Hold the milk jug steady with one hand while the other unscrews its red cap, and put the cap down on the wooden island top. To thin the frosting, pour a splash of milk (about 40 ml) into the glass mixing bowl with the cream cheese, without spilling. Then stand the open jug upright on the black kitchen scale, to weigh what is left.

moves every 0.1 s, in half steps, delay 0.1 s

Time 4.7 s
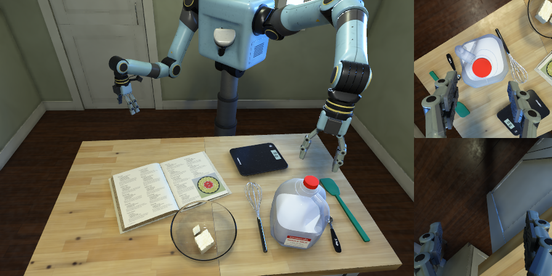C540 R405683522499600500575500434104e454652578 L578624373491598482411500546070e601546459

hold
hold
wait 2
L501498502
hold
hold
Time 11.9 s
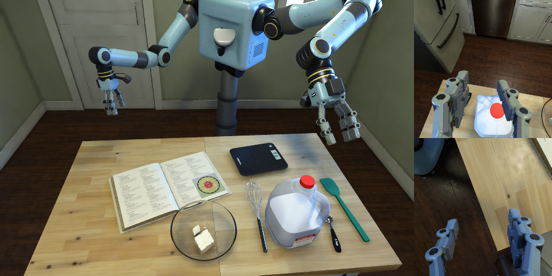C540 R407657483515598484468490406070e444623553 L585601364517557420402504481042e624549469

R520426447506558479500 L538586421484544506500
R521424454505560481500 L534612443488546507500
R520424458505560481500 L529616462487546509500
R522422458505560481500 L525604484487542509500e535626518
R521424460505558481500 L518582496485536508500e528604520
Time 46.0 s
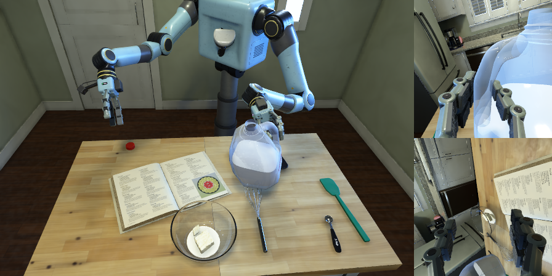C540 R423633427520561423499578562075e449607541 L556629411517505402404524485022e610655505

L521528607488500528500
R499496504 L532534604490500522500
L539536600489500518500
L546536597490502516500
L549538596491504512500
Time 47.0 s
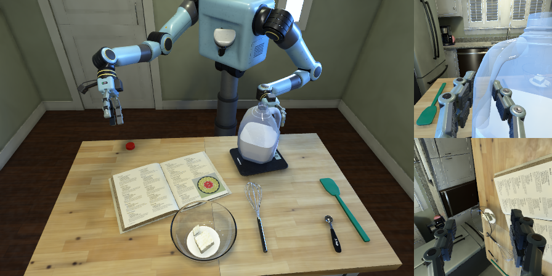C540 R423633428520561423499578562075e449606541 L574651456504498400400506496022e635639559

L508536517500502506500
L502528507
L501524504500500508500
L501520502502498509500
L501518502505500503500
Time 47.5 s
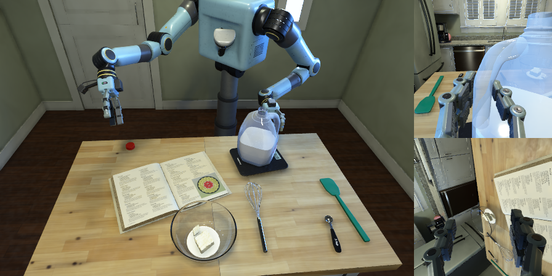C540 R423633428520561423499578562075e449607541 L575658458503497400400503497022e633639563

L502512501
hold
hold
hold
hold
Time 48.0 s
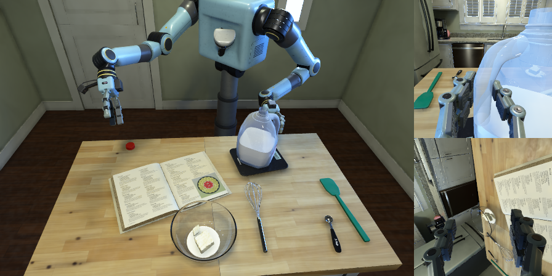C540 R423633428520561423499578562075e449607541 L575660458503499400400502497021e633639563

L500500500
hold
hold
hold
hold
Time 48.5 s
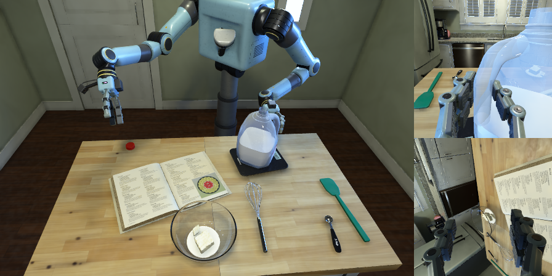C540 R423633428520561423499578562075e449607541 L575660458503499400400502497021e633639563

hold
hold
hold
hold
L500498500502498499520
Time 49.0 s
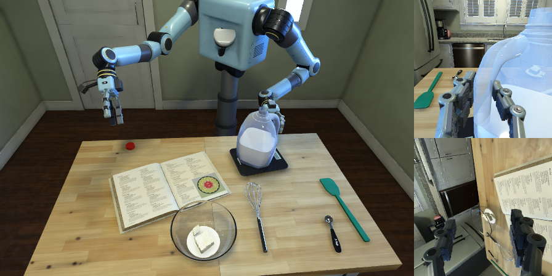C540 R423633428520561423499578562075e449607541 L575660458503499400400502497021e633639563

L506498500503498505500
L513494499
L512494501
hold
L502500509
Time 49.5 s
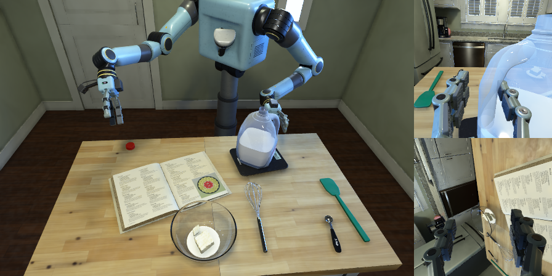C540 R423633428520561423499578562075e449607541 L577659458503501400400500497042e636637561

L502500517
L501500527
L499500533
L498500537
L499500533
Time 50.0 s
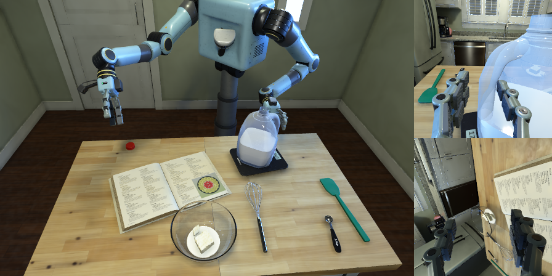C540 R423633428520561423499578562075e449607541 L577659464504501400400500496042e632635571

L499500520
hold
L500498500
hold
hold
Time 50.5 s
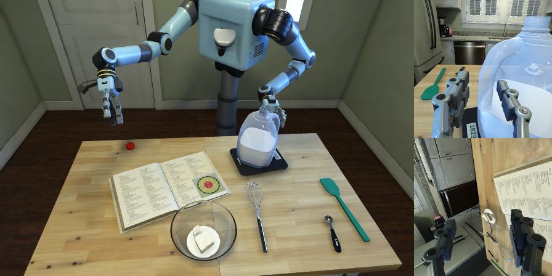C540 R423633428520561423499578562075e449607541 L577659467504501400400500496042e630634575

hold
L500500500
L501504498
L501506496
hold
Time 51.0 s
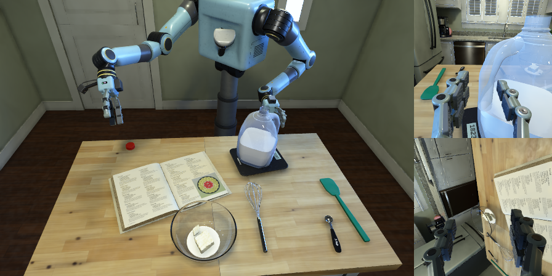C540 R423633428520561423499578562075e449607541 L577660466504501400400500496042e631634574

hold
L499498502
hold
hold
L501500513
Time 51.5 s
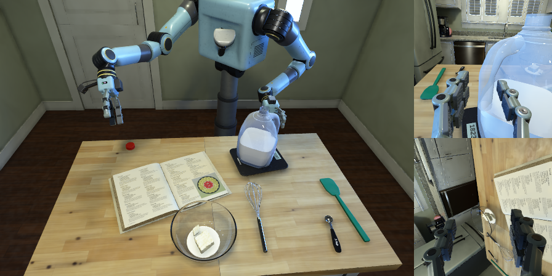C540 R423633428520561423499578562075e449607541 L577660466504501400400500496042e630635574

L501500527
L507498537
L515498535
L522500533
L523500529
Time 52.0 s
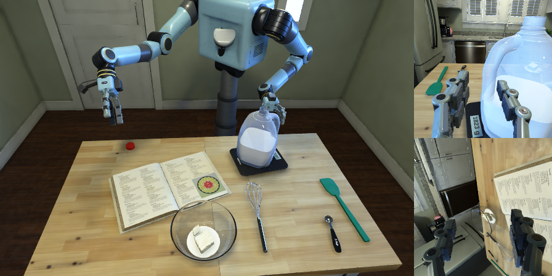C540 R423633428520561423499578562075e449607541 L579660474504501400400500496042e629628583

L515500521
hold
L502500501
hold
hold
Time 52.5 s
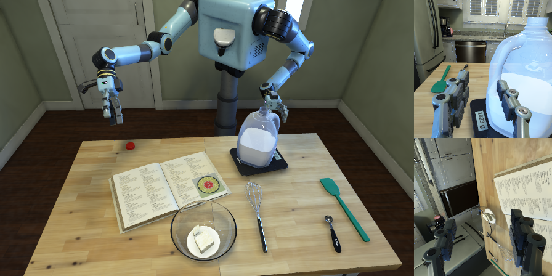C540 R423633428520561423499578562075e449607541 L581660476504501400400500496042e629625585

hold
hold
hold
hold
hold
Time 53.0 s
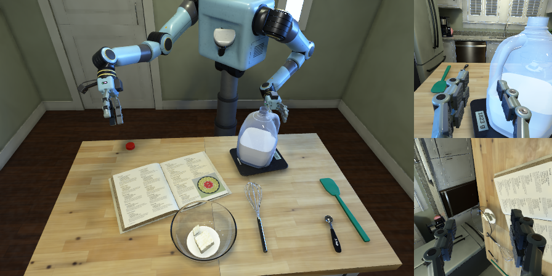C540 R423633428520561423499578562075e449607541 L581660476504501400400500496042e630625585

hold
hold
hold
hold
hold
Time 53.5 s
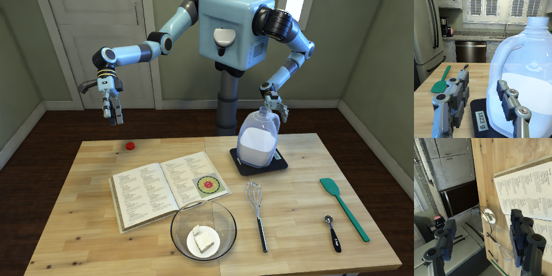C540 R423633428520561423499578562075e449607541 L581660476504501400400500496042e630625585

hold
hold
hold
hold
hold
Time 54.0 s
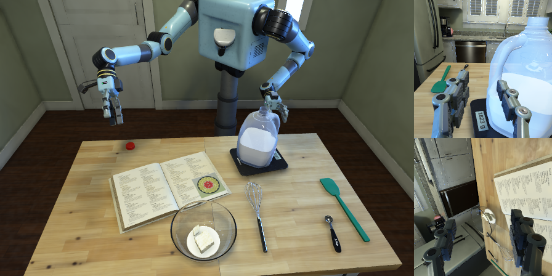C540 R423633428520561423499578562075e449607541 L581660476504501400400500496042e630625585

done
